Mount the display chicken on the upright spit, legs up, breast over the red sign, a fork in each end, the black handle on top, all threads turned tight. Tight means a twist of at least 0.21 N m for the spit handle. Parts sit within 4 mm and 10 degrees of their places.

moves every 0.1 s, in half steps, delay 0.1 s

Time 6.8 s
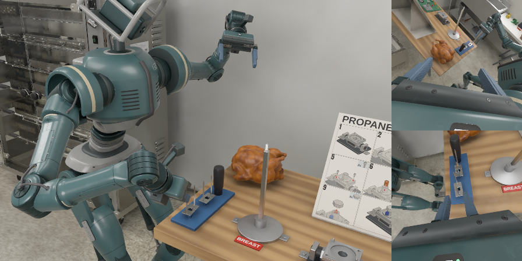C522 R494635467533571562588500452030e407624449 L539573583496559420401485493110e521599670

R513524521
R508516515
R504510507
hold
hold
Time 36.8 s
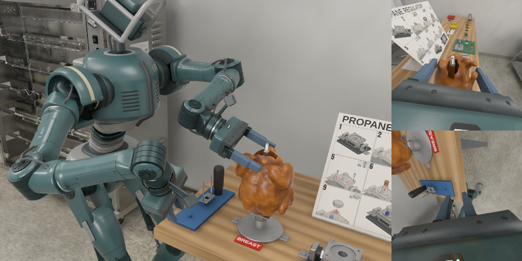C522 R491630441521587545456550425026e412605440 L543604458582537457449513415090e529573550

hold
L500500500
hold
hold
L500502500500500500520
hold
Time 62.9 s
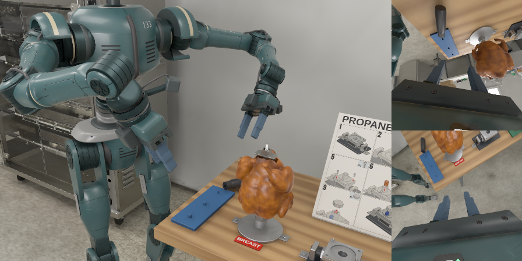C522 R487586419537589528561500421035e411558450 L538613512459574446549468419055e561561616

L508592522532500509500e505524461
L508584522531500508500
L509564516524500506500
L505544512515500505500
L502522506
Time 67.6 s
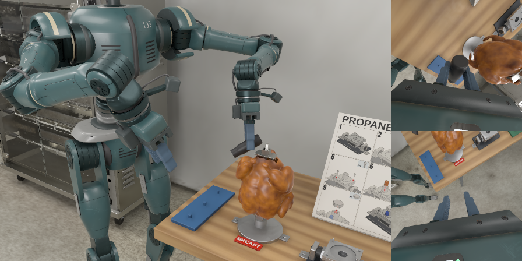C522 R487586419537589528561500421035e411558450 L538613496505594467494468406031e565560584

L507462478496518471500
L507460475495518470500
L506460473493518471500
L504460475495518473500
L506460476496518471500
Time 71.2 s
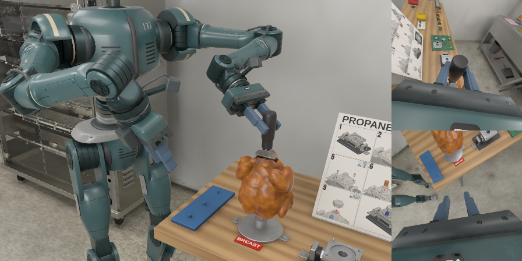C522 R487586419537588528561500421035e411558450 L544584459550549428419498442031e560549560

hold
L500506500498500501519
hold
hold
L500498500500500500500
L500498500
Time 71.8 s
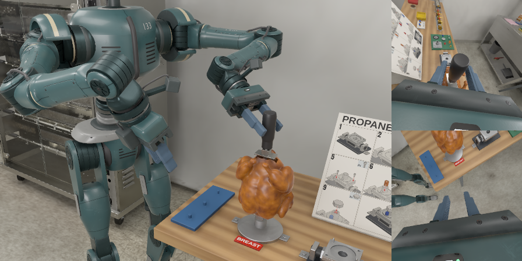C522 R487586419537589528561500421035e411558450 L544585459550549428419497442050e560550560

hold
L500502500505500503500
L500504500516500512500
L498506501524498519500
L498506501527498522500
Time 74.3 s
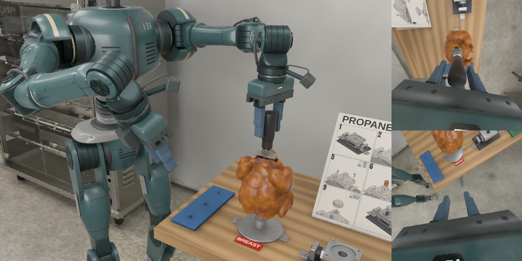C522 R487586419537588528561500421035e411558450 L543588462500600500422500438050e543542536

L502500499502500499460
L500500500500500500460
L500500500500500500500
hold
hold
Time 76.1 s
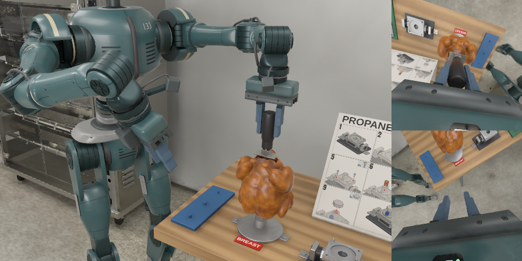C522 R487586419537589528561500421035e411558450 L543588461500600499421501562032e543542536

L498502501503606500500
L498502501503604500500
L498502501503606500500
L500502503503606500500
L500502503503606500500
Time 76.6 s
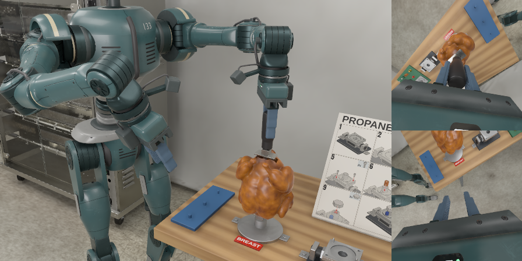C522 R487586419537589528561500421035e411558450 L543588461500600499510501599032e543542536

L500502503504604499500
L500502503504606499500
L500502503504606499500
L500502503503600497500
L500502503502562499500
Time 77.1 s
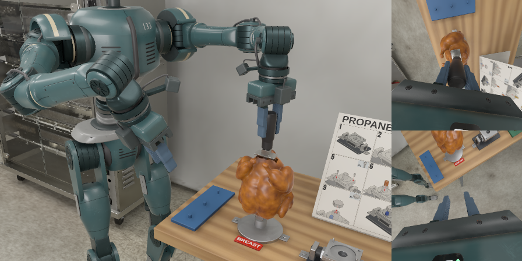C522 R487586419537588528561500421035e411558450 L543588461500600499589501545032e543542536

L501502502502522499500
hold
hold
L501500502502498499510
hold
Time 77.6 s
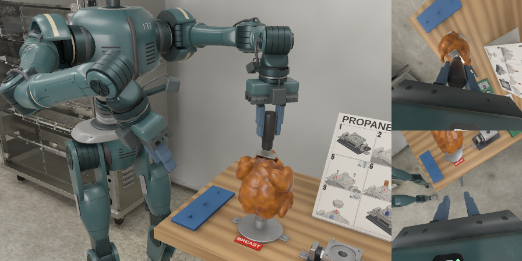C522 R487586419537588528561500421035e411558450 L543588461500600499598500518032e543542536

hold
L500500500502500499500
L500500500502492499500
L500500500500454500500
L500500500499414498500
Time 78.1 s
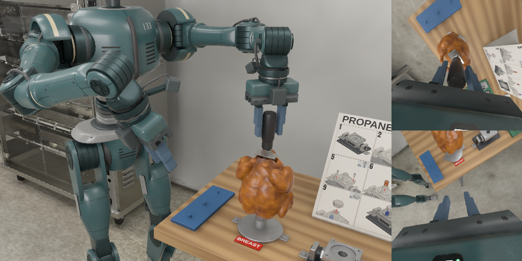C522 R487586419537588528561500421035e411558450 L543589461501600500598499521042e542542536

L500500500499396498500
L500500500499392498500
L500500500497390500500
L500500500498390501500
L500500500500392500500
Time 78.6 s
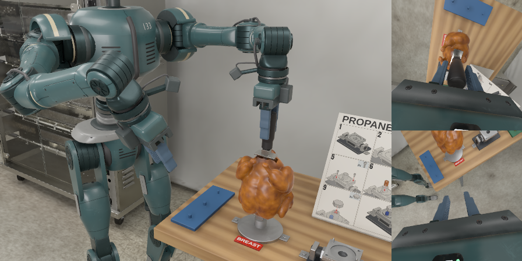C522 R487586419537588528561500421035e411558450 L543589461501600500541500591042e543542536

L500500500500394500500
L500500500499392498500
L500500500499390498500
L500500500499390498500
L500500500499390498500
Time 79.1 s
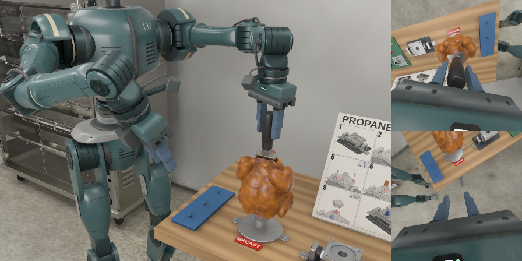C522 R487586419537589528561500421035e411558450 L543589461501600500443500582042e543542536

L500500500500392500500
L500500500500392500500
L500500500499390498500
L500500500499390498500
L500500500499392498500
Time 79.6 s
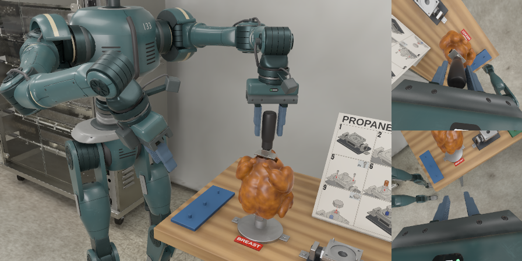C522 R487586419537588528561500421035e411558450 L543589461501600500400501492042e542542536

L500500500499392498500
L500500500499392498500
L500500500497392500500
L500500500498392501500
L500500500500390500500
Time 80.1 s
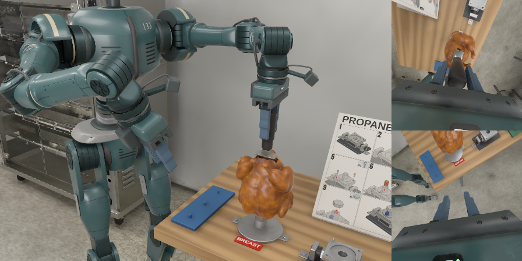C522 R487586419537588528561500421035e411558450 L543589461501600500456500410042e543542536

L500500500500390500500
L500500500499392498500
L500500500499394498500
L500500500500392500500
L500500500500390500500
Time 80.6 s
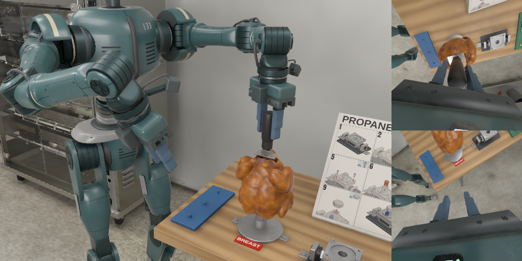C522 R487586419537589528561500421035e411558450 L543589461501600500554499416042e543542536

L500500500500398500500
L500500500500436500500
hold
hold
L500500500500500500460
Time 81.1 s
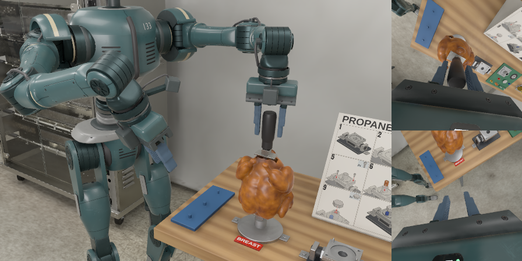C522 R487586419537588528561500421035e411558450 L543589461500600500596500471042e542542536

L500500500500500500460
L500500500500500500464
hold
L500500500500508500500
L500500500500546500500
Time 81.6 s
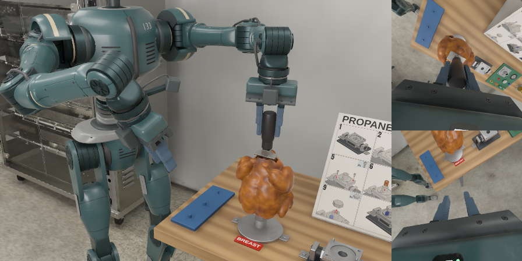C522 R487586419537588528561500421035e411558450 L543589461500600500596500471032e542542536

L500500500500588500500
L500500500500606500500
L500500500501608502500
L500500500501608502500
L500500500501608502500
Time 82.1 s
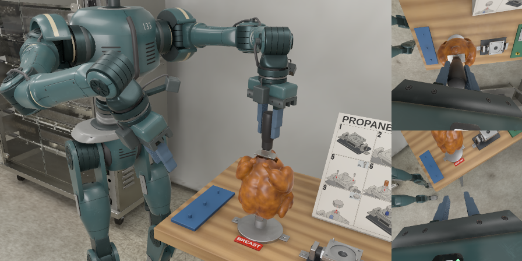C522 R487586419537588528561500421035e411558450 L543589461501600500550499413031e543542536

L498498501503608500500
L498498501503608500500
L500498503503608500500
L500498503503608500500
L500498503503610500500
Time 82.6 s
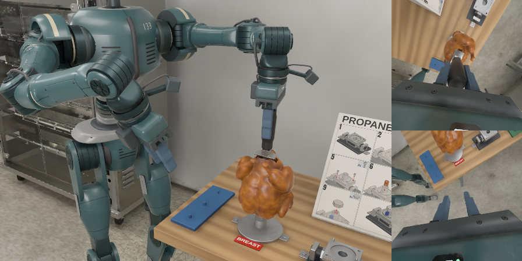C522 R487586419537588528561500421035e411558450 L543589461501600499451499413031e543542536

L500498503504610499500
L500498503504608499500
L501498502503608500500
L501498502502610499500
L501498502502608499500
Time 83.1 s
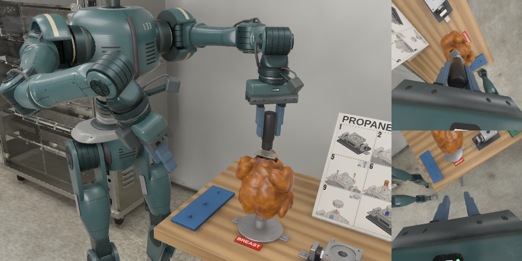C522 R487586419537588528561500421035e411558450 L543589461500600499400500498032e543542536

L501498502502608499500
L501498502502608499500
L501498502502608499500
L501498502502610499500
L501498502502610499500
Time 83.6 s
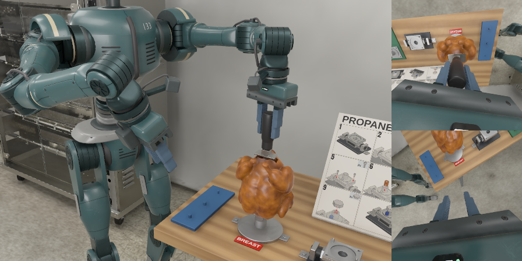C522 R487586419537588528561500421035e411558450 L543589461500600500447500585031e543542536

L501498502502608499500
L501498502503608500500
L501498502503608500500
L501498502503608500500
L501498502503608500500
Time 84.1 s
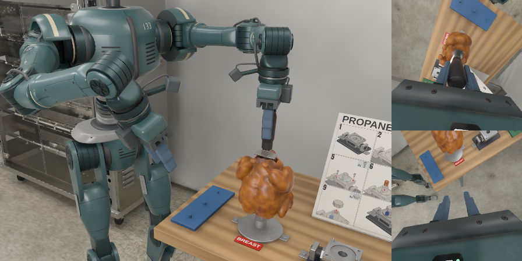C522 R487586419537588528561500421035e411558450 L543589461500600499546501589031e543542536

L501498502503608500500
L501498502502600499500
L501498502502562499500
L501498502502522499500
L501498502502504499500
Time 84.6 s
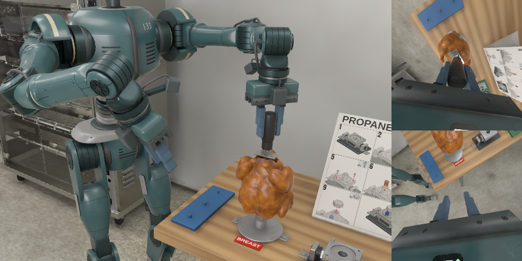C522 R487586419537588528561500421035e411558450 L543589461500600499598500521031e543542536

hold
hold
L501498502502498499510
hold
hold
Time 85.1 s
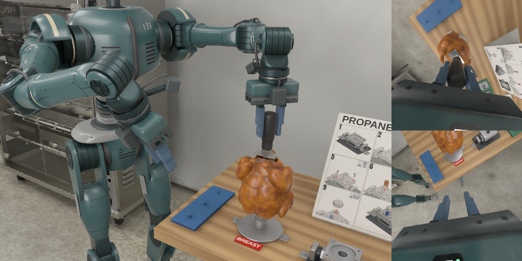C522 R487586419537588528561500421035e411558450 L543589461500600499598500519038e543542536

L497500500502500499500
L497500500502492499500
L500500500500454500500
L500500500500414500500
L500500500500396500500
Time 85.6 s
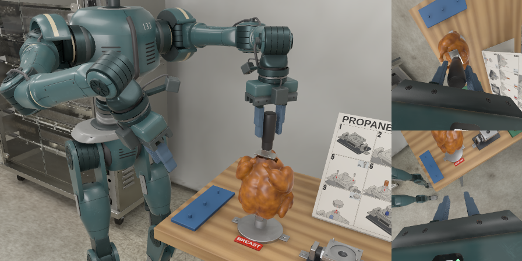C522 R487586419537588528561500421035e411558450 L543588461501600500590500543041e543542536

L500500500499394498500
L500500500499392498500
L500500500499390498500
L500500500497392500500
L500500500497392500500
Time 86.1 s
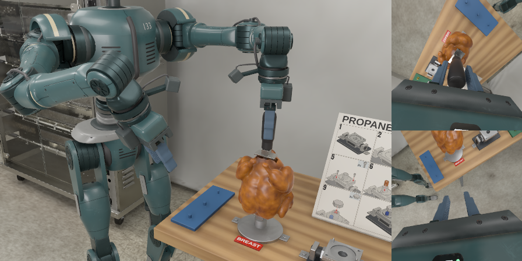C522 R487586419537589528561500421035e411558450 L543589461501600500511500599041e542542536

L500500500500392500500
L500500500500390500500
L500500500499392498500
L500500500499392498500
L500500500500392500500
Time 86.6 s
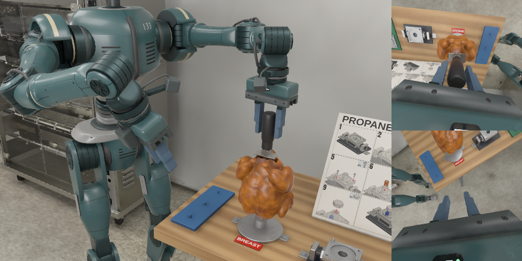C522 R487586419537588528561500421035e411558450 L543589461501600500420501560041e543542536

L500500500498392501500
L500500500499394498500
L500500500499394498500
L500500500499392498500
L500500500499392498500
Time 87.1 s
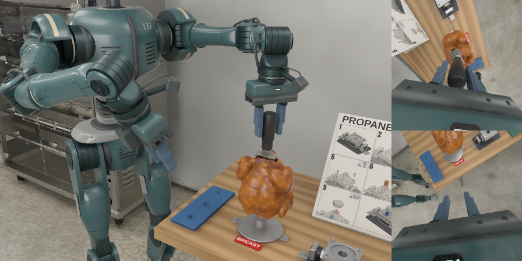C522 R487586419537588528561500421035e411558450 L543589461501600500407500462041e543542536

L500500500500390500500
L500500500500390500500
L500500500499394498500
L500500500499392498500
L500500500500392500500
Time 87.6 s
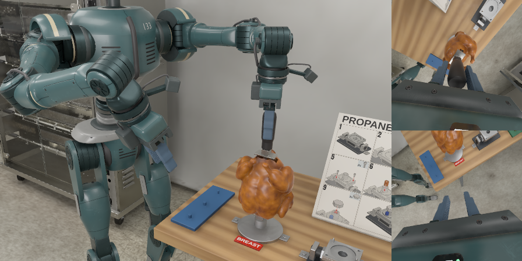C522 R487586419537588528561500421035e411558450 L543589461501600500486500401041e543542536

L500500500500392500500
L500500500499392498500
L500500500499394498500
L500500500499392498500
L500500500500398500500
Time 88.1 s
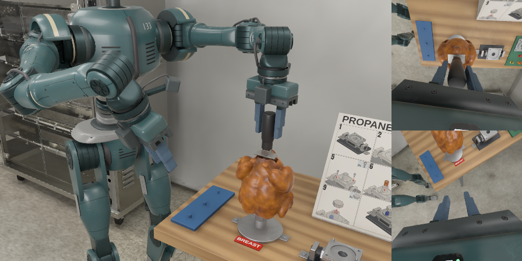C522 R487586419537589528561500421035e411558450 L543589461501600500578499437041e543542536

L500500500500438500500
hold
hold
L500500500500500500460
L500500500500500500460
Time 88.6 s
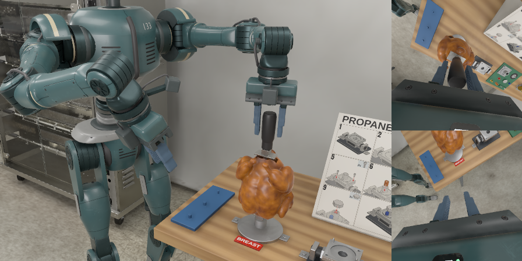C522 R487586419537588528561500421035e411558450 L543589461501600500595499470041e542542536

L500500500500500500463
hold
L500500500500508500500
L500500500500546500500
L500500500500586500500
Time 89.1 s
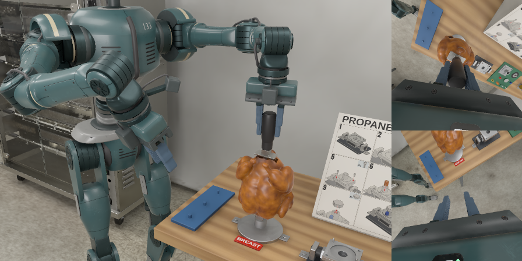C522 R487586419537588528561500421035e411558450 L543589461501600500593499464032e542542536

L500500500501604502500
L500500500501608502500
L500500500501608502500
L498500501501608502500
L498500501503608500500
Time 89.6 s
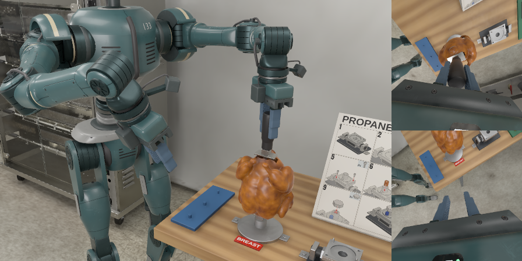C522 R487586419537588528561500421035e411558450 L543589461501600499520499402032e543542536

L498500501503608500500
L500500503504610502500
L500500503504610502500
L500500503503608500500
L500498503503610500500
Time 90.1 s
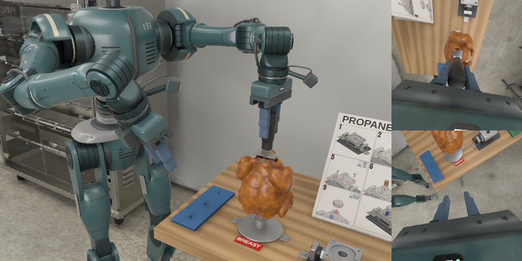C522 R487586419537588528561500421035e411558450 L543589461500600499427499432032e543542536

L500498503504610499500
L501498502502608499500
L501498502502608499500
L501498502502608499500
L501498502502608499500
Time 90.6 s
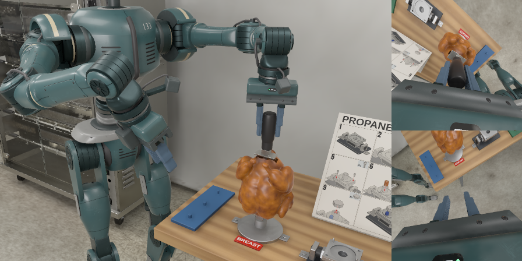C522 R487586419537588528561500421035e411558450 L543589461500600499404500529032e543542536

L501498502502606499500
L501498502502608499500
L501498502502610499500
L501498502502608499500
L501498502502608499500
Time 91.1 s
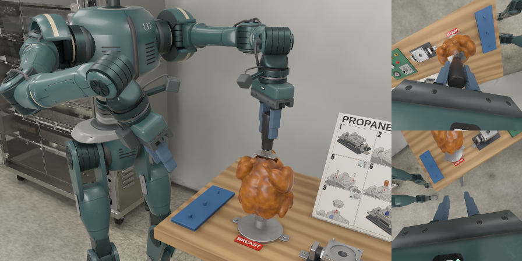C522 R487586419537588528561500421035e411558450 L543589461500600499476501597032e543542536

L501498502502608499500
L501498502502608499500
L501498502502610499500
L501498502502610499500
L501498502502608499500
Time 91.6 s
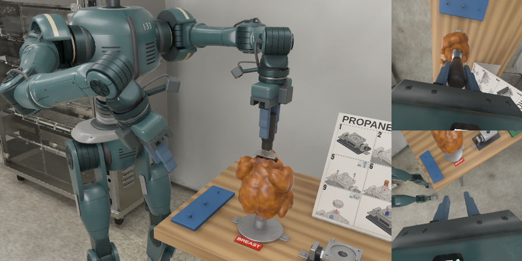C522 R487586419537588528561500421035e411558450 L543589461500600499572501570032e543542536

L501498502502600499500
L501498502502564499500
hold
hold
hold
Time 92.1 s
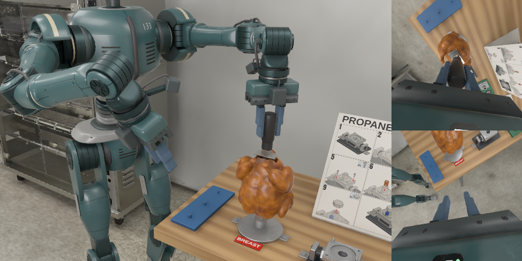C522 R487586419537588528561500421035e411558450 L543589461500600499598501519032e543542536

L501498502502500499510
hold
hold
hold
L499500498502474499500
L499500498502430499500
